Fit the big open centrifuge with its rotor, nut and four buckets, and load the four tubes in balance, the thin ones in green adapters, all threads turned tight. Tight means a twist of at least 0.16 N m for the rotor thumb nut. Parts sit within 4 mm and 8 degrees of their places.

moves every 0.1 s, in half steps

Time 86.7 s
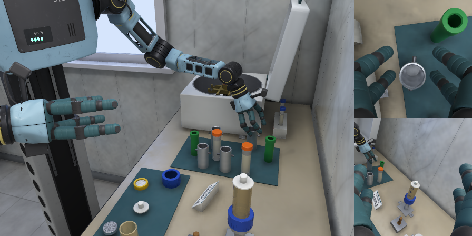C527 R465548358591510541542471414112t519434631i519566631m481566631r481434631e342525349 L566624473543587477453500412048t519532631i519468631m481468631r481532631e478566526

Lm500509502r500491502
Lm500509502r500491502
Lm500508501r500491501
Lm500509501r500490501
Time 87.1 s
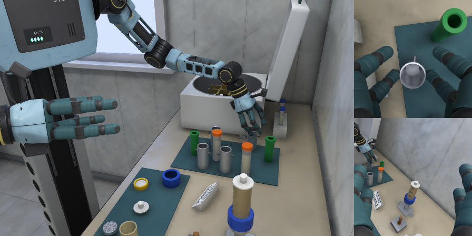C527 R465548358591510541542471414112t519434631i519566631m481566631r481434631e342525349 L566624473543587477453500412048t519532631i519468631m481475633r481525633e478566526

Lm500511500r500489500
Lr500489499
hold
Lr500489498
Lm500511498
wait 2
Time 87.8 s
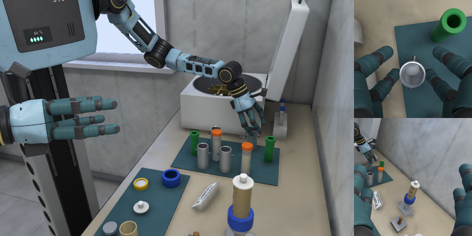C527 R465548358591510541542471414112t519434631i519566631m481566631r481434631e342526349 L566624473543587477453500412048t519532631i519468631m481475635r481524635e478566526

L499476502
L499446504e507486520
L497410512500498500500e510476534
L492386521
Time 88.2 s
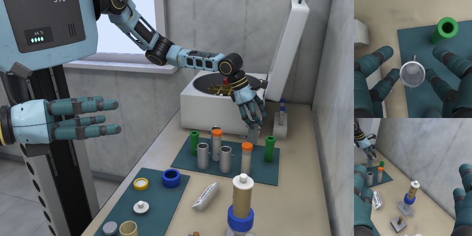C527 R465549358591510541542471414112t519434631i519566631m481566631r481434631e342526349 L566614474543587477453500411048t519532631i519468631m481475635r481524635e479564529

L489372532500496500500
L487370542500494500500
L485370548500494500500
L484374554500494500500
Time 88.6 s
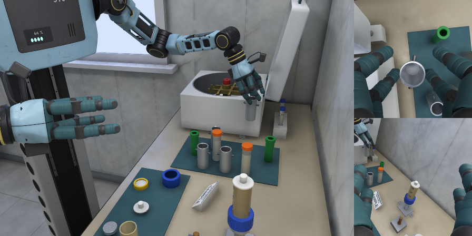C527 R465548358591510541542471414112t519434631i519566631m481566631r481434631e342526349 L564593481544587478456500410048t519532631i519468631m481475635r481524635e479559537

L480380561500492500500
L473392571500490500500
L464420590500488500500
L453448605502486501500
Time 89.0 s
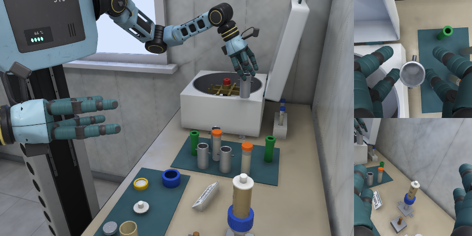C527 R465548358591510541542471414112t519434631i519566631m481566631r481434631e342526349 L560577491545587480460499408048t519532631i519468631m481475635r481524635e476556543

L446474618502484501500e425514534
L438490622502484501500e414518529
L434502621502484501500e405520522
L431512618502484501500e401522515
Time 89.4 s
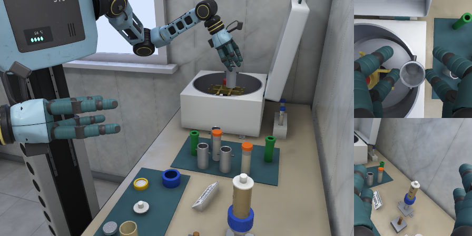C527 R465548358591510541542471414112t519434631i519566631m481566631r481434631e342526349 L550575513547587484469500405048t519532631i519468631m481475635r481524635e462559548

L431530612501484502500e397520506
L431544602501486502500e397518499
L443552582502488501500
L457550559502492501500
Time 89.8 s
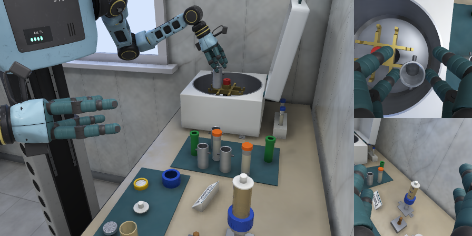C527 R465548358591510541542471414112t519434631i519566631m481566631r481434631e342526349 L539582529548587488477500403048t519532631i519468631m481475635r481524635e445562548

L474536535
hold
hold
hold
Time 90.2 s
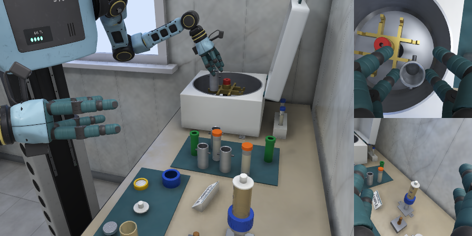C527 R465548358591510541542471414112t519434631i519566631m481566631r481434631e342526349 L537586532548587489478500402048t519532631i519468631m481475635r481524635e440563547

hold
hold
L518496496
L537496493500502500500
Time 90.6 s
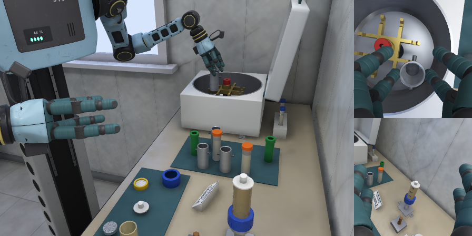C527 R465548358591510541542471414112t519434631i519566631m481566631r481434631e342526349 L538586532547587489478500402048t519532631i519468631m481475635r481524635e440563547

L553494489500504500500
L555496490500504500500
L537504493
L518514496
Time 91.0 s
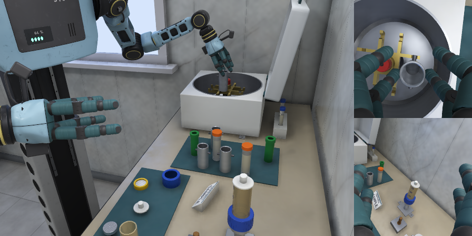C527 R465548358591510541542471414112t519434631i519566631m481566631r481434631e342526349 L547586530547588488476500403048t519532631i519468631m481475635r481524635e449562548

L502520501
L498524499
L498526501
L498530501
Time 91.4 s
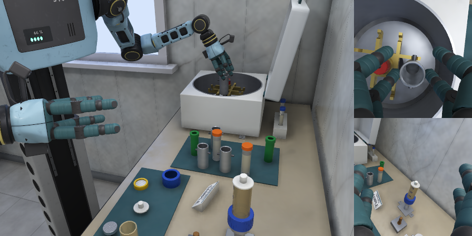C527 R465548358591510541542471414112t519434631i519566631m481566631r481434631e342525349 L547590530547587488476500403048t519532631i519468631m481475635r481524635e449563547

L498542501e488504497
L498552499
L498560501
L498562499
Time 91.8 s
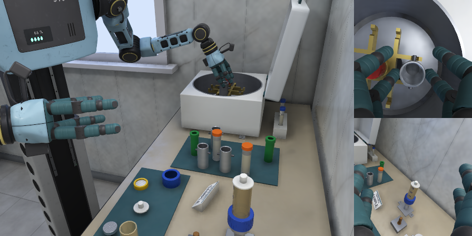C527 R465548358591510541542471414112t519434631i519566631m481566631r481434631e342525349 L548599530547587488476500403048t519532631i519468631m481475635r481524635e447564546

L498554499
L498540499
L498522499
hold
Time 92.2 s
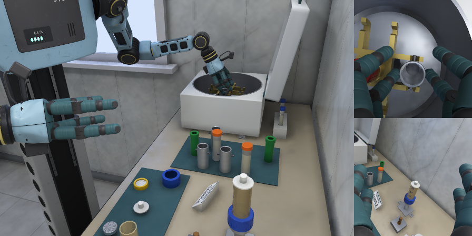C527 R465548358591510541542471414112t519434631i519566631m481566631r481434631e342525349 L548606530547587488476500403048t519532631i519468631m481475635r481524635e446566544

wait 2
Lm500506499r500494499
Lm500501500r500501500
Lt500502500i500498500m500498500r500502500
Lt500505500i500495500m500495499r500504499
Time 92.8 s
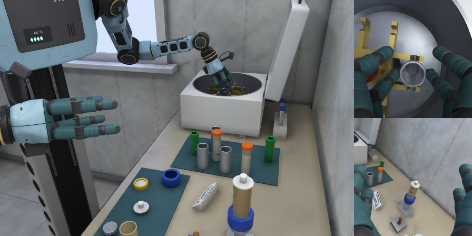C527 R465548358591510541542471414112t519434631i519566631m481566631r481434631e342526349 L548606530547587488476500403048t519532631i519468631m481474635r481526635e446566544

Lt500506500i500494500m500491497r500508497
Lt500501500i500498500m500489496r500512496
Lt500496500i500503500m500494497r500507497
Lm500499498r500502498
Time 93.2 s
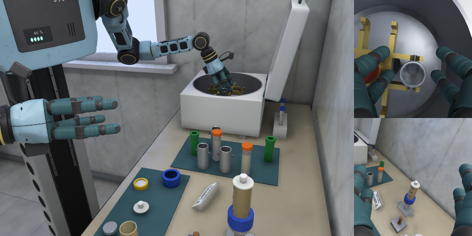C527 R465548358591510541542471414112t519434631i519566631m481566631r481434631e342526349 L548606530547587488476500403055t519535631i519464631m481465632r481535632e446566544

L498486499500502500500i500504500m500502499r500498499
L497464497500504500500m500503499
L495444486500510500500r500498500
L491436471500518500500
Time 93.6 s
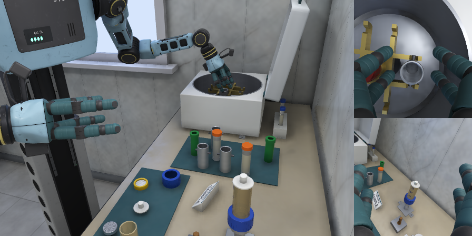C527 R465548358591510541542471414112t519434631i519566631m481566631r481434631e342526349 L547602529547587487474500404048t519532631i519467631m481467631r481533631e446565545

L488442453500528500500m500501500r500499500
L483456440500536500500e512484518
L481472433500542500500
L478484428498544499500
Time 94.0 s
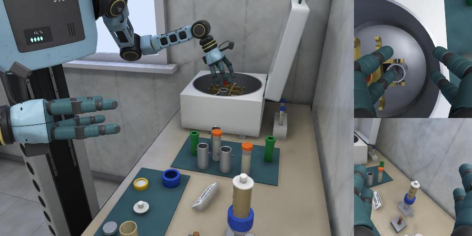C527 R465548358591510541542471414112t519434631i519566631m481566631r481434631e342526349 L545594519544587479456501410048t519532631i519468631m481468631r481533631e448563548

L474492427498546501500
L471498424498546501500
L468502425500546500500
L467506423500544500500
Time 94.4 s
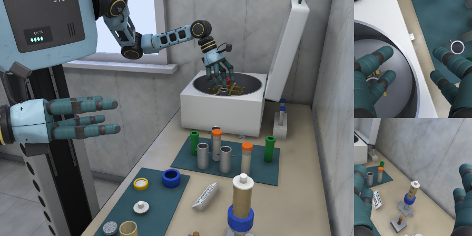C527 R465548358591510541542471414112t519434631i519566631m481566631r481434631e342526349 L541593506536588468434500425048t519532631i519468631m481468631r481532631e450562548

L466512425500544500500
L464524424498544501500
L462542424498544501500
L460560425498544499500
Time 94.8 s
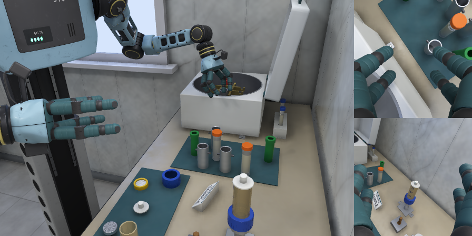C527 R465548358591510541542471414112t519434631i519566631m481566631r481434631e342526349 L535597493527588460417500444048t519532631i519468631m481468631r481532631e452562548

L462566434500538500500
L466562448500532500500
L476544465500522500500
L486524482
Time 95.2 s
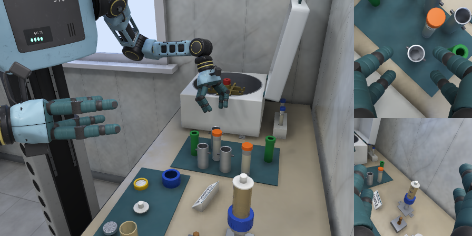C527 R465548358591510541542471414112t519434631i519566631m481566631r481434631e342526349 L529607483518588456408500462048t519532631i519468631m481468631r481532631e453563546

hold
hold
hold
L504512486
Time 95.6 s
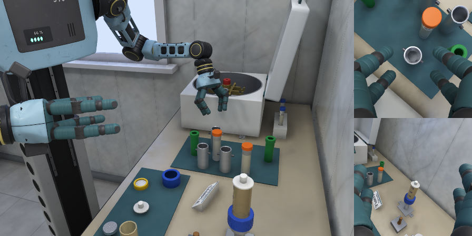C527 R465548358591510541542471414112t519434631i519566631m481566631r481434631e342526349 L528609482518588455407500464048t519532631i519468631m481468631r481532631e453563546

L510526472498502499500
L514542464498504499500
L514552464500504500500
L509554475
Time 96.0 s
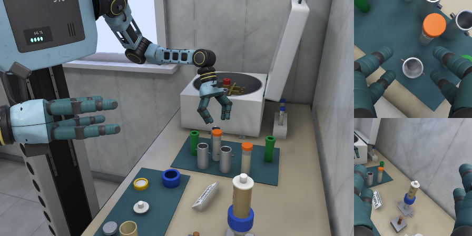C527 R465548358591510541542471414112t519434631i519566631m481566631r481434631e342526349 L531616476516588455406500466048t519532631i519468631m481468631r481532631e457565543

L502550486500502500500
L499542496
L498534501
L498520501
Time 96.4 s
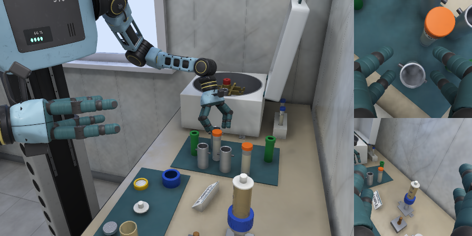C527 R465548358591510541542471414112t519434631i519566631m481566631r481434631e342526349 L531623475516588455406500466048t519532631i519468631m481468631r481532631e457567540

L498510501
hold
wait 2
Lm500511501r500488500
Lm500508502r500491502
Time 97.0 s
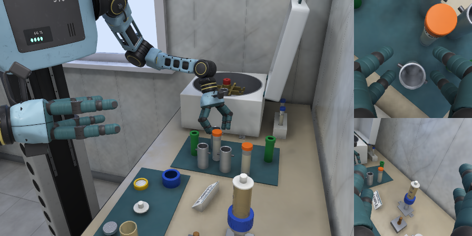C527 R465548358591510541542471414112t519434631i519566631m481566631r481434631e342526349 L531624475516588455406500466048t519532631i519468631m481469631r481531632e457567540

Lm500509502r500491502
Lm500509501r500490501
Lm500509501r500489500
Lm500511500r500487499
Lm500512499
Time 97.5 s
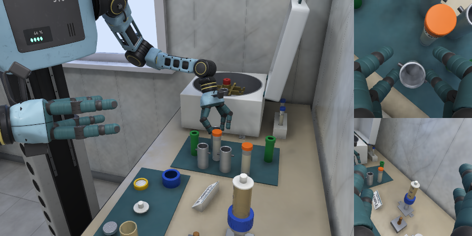C527 R465548358591510541542471414112t519434631i519566631m481566631r481434631e342526349 L531624475516588455406500466048t519532631i519468631m481475635r481524635e457567540

hold
hold
L501476502e506492510
L503448505500496500500e506486516
L512414518500490500500
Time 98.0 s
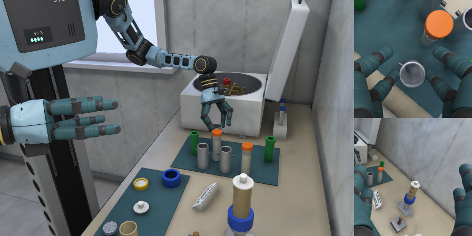C527 R465549358591510541542471414112t519434631i519566631m481566631r481434631e342526349 L531621475516588455406500466048t519532631i519468631m481475635r481524635e458566541

L519392530500482500500
L527380540500476500500
L531378548500470500500
L534380552500466500500
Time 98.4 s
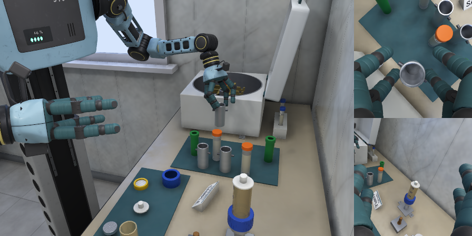C527 R465548358591510541542471414112t519434631i519566631m481566631r481434631e342526349 L536599482523588458412500452048t519532631i519468631m481475635r481524635e459563545

L537382555500464500500
L536384557500464500500
L537392562500462500500
L536414566500458500500
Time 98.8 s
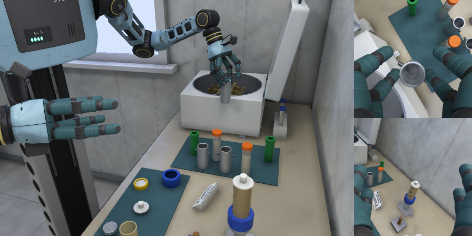C527 R465548358591510541542471414112t519434631i519566631m481566631r481434631e342526349 L543580492531588463425500434048t519532631i519468631m481475635r481524635e462560546

L537440570501454498500
L537464572501452498500
L535478571500452500500
L530488572500452500500e501496504
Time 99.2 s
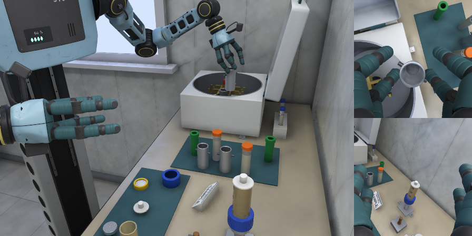C527 R465548358591510541542471414112t519434631i519566631m481566631r481434631e342526349 L550574504540587473445499416048t519532631i519468631m481475635r481524635e464559546

L528492572500452500500
L525494571502452499500
L523494570502452499500
L519494569502452501500
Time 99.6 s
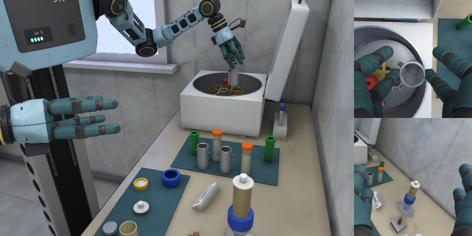C527 R465548358591510541542471414112t519434631i519566631m481566631r481434631e342526349 L554573516546588486471500404048t519532631i519468631m481475635r481524635e464559547

L517494569500452500500
L513496568500452500500
L511498567501454498500
L508502564502454499500
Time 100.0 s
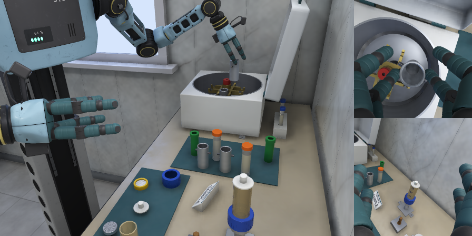C527 R465548358591510541542471414112t519434631i519566631m481566631r481434631e342526349 L557573528548587498498499400048t519532631i519468631m481475635r481524635e464559546

L506508562502454501500e501498502
L503512552502460501500
L501514542500470500500
L500508525501482498500
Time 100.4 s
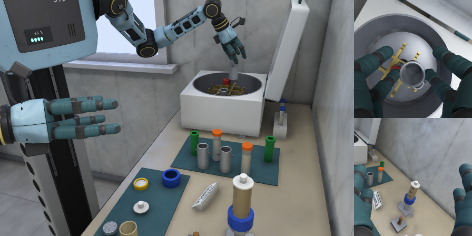C527 R465548358591510541542471414112t519434631i519566631m481566631r481434631e342526349 L558575537547588509520500402048t519532631i519468631m481475635r481524635e464560546

L499504512
hold
hold
hold
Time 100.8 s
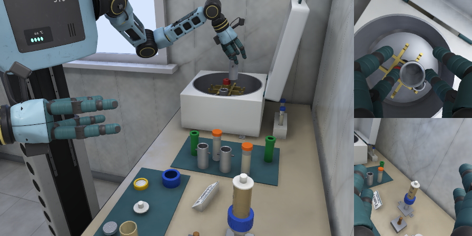C527 R465548358591510541542471414112t519434631i519566631m481566631r481434631e342526349 L558576538548587511522500403048t519532631i519468631m481475635r481524635e464560546

L517514507
L537530510499502502500
L550544513
L552550514500504500500
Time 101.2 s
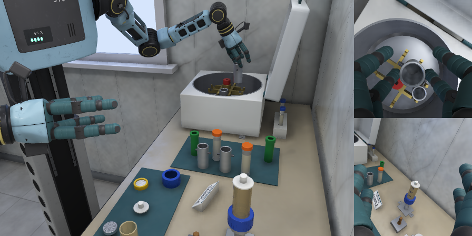C527 R465548358591510541542471414112t519434631i519566631m481566631r481434631e342526349 L565581539546588510522500402048t519532631i519468631m481475635r481524635e467559545

L536544512
L517536507
L501528502
L496526499
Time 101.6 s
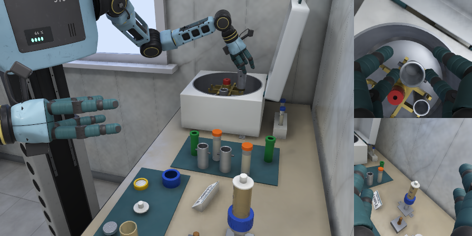C527 R465548358591510541542471414112t519434631i519566631m481566631r481434631e342526349 L568588540547588510520500402048t519532631i519468631m481475635r481524635e469559544

L496526499e494502500
L498530499
L498542499
L498552501
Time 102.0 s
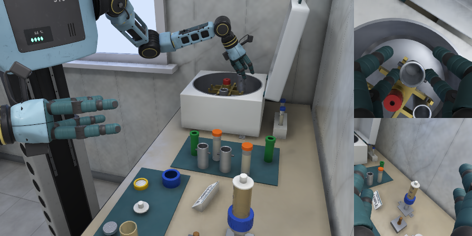C527 R465548358591510541542471414112t519434631i519566631m481566631r481434631e342526349 L568594540547588510520500402048t519532631i519468631m481475635r481524635e468560544

L498560501
L498562501
L498552501
L498538501
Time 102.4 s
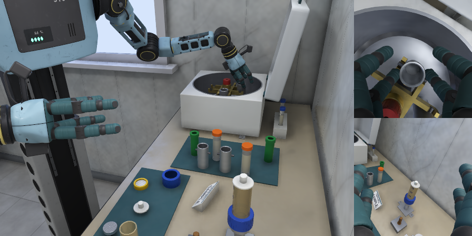C527 R465548358591510541542471414112t519434631i519566631m481566631r481434631e342526349 L568604541547588510520500402048t519532631i519468631m481475635r481524635e466563542

L496522501
hold
hold
hold
hold
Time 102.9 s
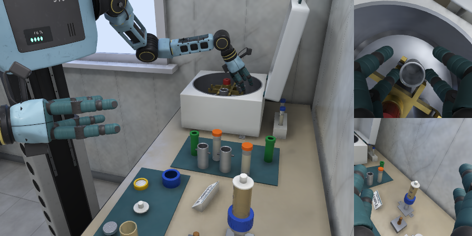C527 R465548358591510541542471414112t519434631i519566631m481566631r481434631e342526349 L568606540547588510520500402048t519532631i519468631m481475635r481524635e466563541

Lm500509498r500491498
Lm500503500r500497500
Lt500501500i500499500m500499500r500501500
Lt500504500i500496500m500497499r500503499
Lt500506500i500494500m500495499r500505499
Lt500503500i500496500m500488496r500513496
Lt500498500i500501500m500488495r500510497
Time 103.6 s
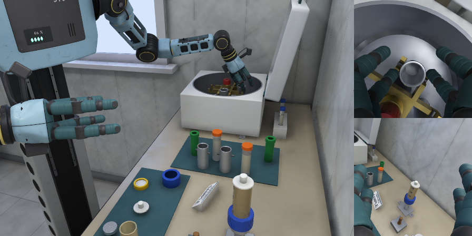C527 R465548358591510541542471414112t519434631i519566631m481566631r481434631e342526349 L568606541547588510520500402057t519537631i519463631m481470634r481529634e466563541

Lt500495500i500504500m500495497r500505497
Lt500496500m500501499r500499499
Li500503500m500504500
Lm500504500
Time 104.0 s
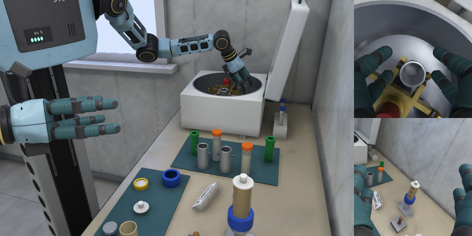C527 R465548358591510541542471414112t519434631i519566631m481566631r481434631e342526349 L568606541547588510520500402050t519532631i519467631m481464631r481534632e466563541

hold
Lr500499499
L498494499
L499472498
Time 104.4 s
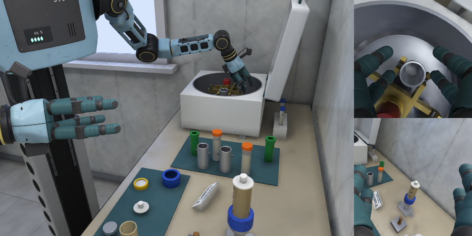C527 R465548358591510541542471414112t519434631i519566631m481566631r481434631e342526349 L568606540547588510520500402049t519532631i519467631m481467631r481532631e466563541

L497448489500502500500e507488512
L492434469499506502500e507486512
L486436443499512502500e508488508
L480450412499518504500
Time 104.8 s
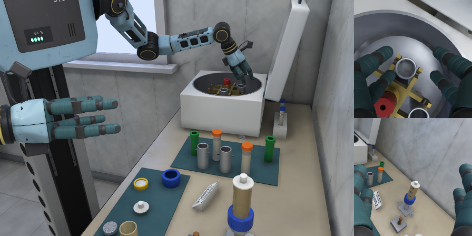C527 R465548358591510541542471414112t519434631i519566631m481566631r481434631e342526349 L567597536547588508517500402049t519532631i519467631m481467631r481532631e467561543

L474468389501522504500
L467482375500526506500
L462492370498526506500
L460496369498526506500e513508483
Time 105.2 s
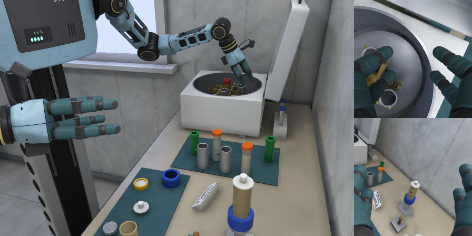C527 R465548358591510541542471414112t519434631i519566631m481566631r481434631e342525349 L563593516545589503504501400049t519532631i519467631m481467631r481532631e468562541

L456500370498526506500e515506483
L454504372498528506500e518506480
L449510373498528506500e517510476
L449518374498526506500e517514469
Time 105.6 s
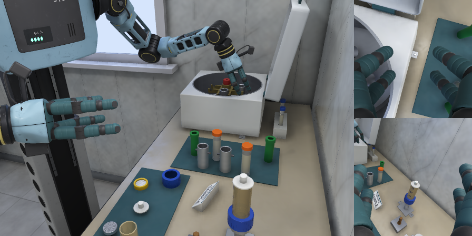C527 R465548358591510541542471414112t519434631i519566631m481566631r481434631e342526349 L555594494543590496489501401049t519532631i519467631m481467631r481532631e470564538

L446526376498526506500e514516464
L443532379498526506500e513518460
L441534381498526506500e511518457
L438534382500524506500
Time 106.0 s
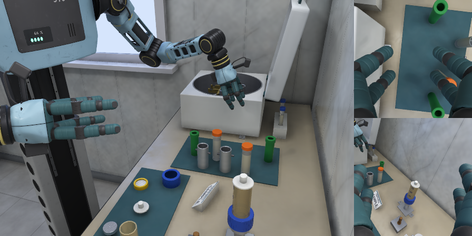C527 R465548358591510541542471414112t519434631i519566631m481566631r481434631e342526349 L546599474539592491474501403049t519532631i519467631m481467631r481532631e473566532

L436534382500524506500
L435534385501524504500
L436536390499524504500
L446534409499520504500
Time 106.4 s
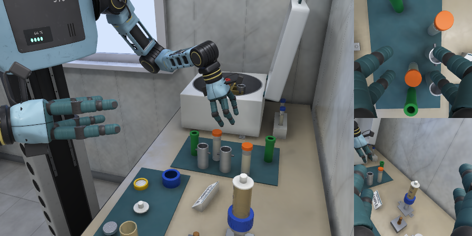C527 R465548358591510541542471414112t519434631i519566631m481566631r481434631e342526349 L537604456535593487463501407049t519532631i519467631m481467631r481532631e474570522

L457530430499514504500
L473520460499508502500
L486510482
L495504497498502499500
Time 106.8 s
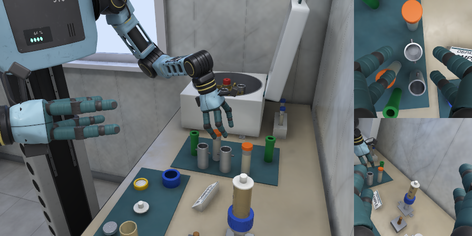C527 R465548357591510541542471414112t519434631i519566631m481566631r481434631e342526349 L530609445532593485456501410049t519532631i519467631m481467631r481532631e473572517

hold
hold
hold
hold
